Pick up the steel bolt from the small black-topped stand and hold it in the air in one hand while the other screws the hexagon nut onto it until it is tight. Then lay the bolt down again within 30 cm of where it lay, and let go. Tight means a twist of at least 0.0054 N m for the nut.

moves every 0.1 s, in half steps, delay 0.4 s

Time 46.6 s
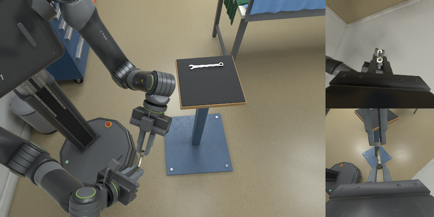C559 R471669296542571556586489450016e388652302 L475657305470570435592502460016e453660388

hold
hold
hold
L497500499485530472500
L497500499472560442500
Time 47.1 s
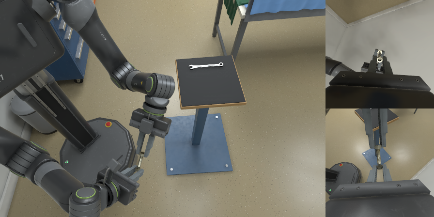C559 R471669296542572556586489450016e388652302 L475658304470570435592503461016e452660387

L497500499470568434500
L496498500470568434500
L496500500468570435500
L496500497468570435500
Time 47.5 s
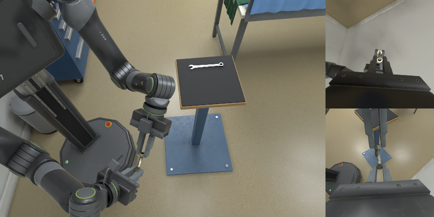C559 R471669296542572556586489450016e388652301 L475658304470569435584487447016e452660387

L497500499469568433500
L497498499469568433500
L496500500468570435500
L497500499468570435500
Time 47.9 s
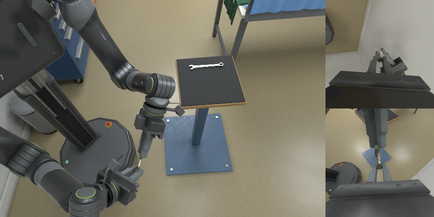C559 R471669296542572556586489450016e388652302 L475658304469569435529441424016e452660387

L497500499470568434500
L497500499470568434500
L496500500468570435500
L496500500468568435500
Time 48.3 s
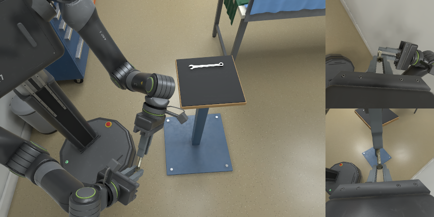C559 R471669296542572556586489450016e388652302 L475658304470569435457429444016e452660387

L497500499470568434500
L497500499470570434500
L497500499470570434500
L497500499470568434500
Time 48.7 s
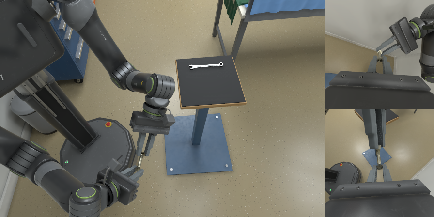C559 R471669296542572556586489450016e388652302 L475658304470569434410456495016e452660387

L497500499470568434500
L497500499470570434500
L497500499470570434500
L497500499470568434500
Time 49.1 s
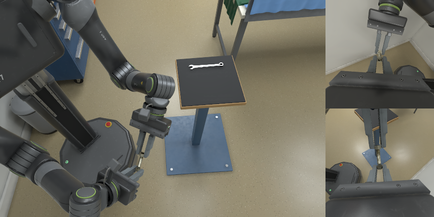C559 R471669296542572556586489450016e388652302 L475658304470569435413509549016e452660387

L497500499470568434500
L496500497470570434500
L496500497470570434500
L497500499471564441500
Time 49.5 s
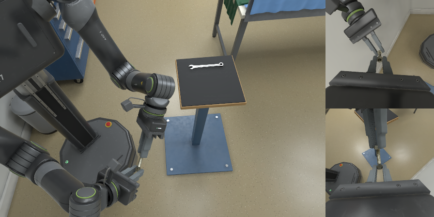C559 R471669296542572556586489449016e388652302 L475658304470569435466556575016e452660387

L497500499482538462500
hold
L497500499499502498500
hold
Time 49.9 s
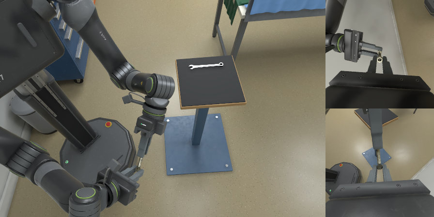C559 R471669296542572556586489449016e388652301 L475658304470569435537572559016e452660387

hold
hold
hold
L498498501500500500500
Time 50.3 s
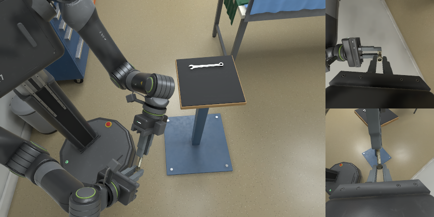C559 R471669296542572556586489449016e388652302 L475658304470569434551570550016e451660387

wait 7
L498498501500500500510
L498498501500500500509
hold
hold
hold
hold
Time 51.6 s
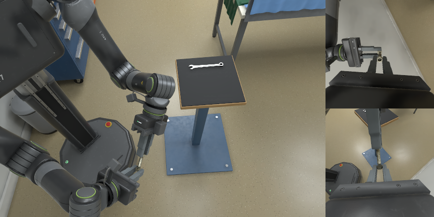C559 R471669296542572556586489449016e388652302 L475658304470569434551570550016e452660387

hold
hold
L495500498514466531500
L495500498529432564500
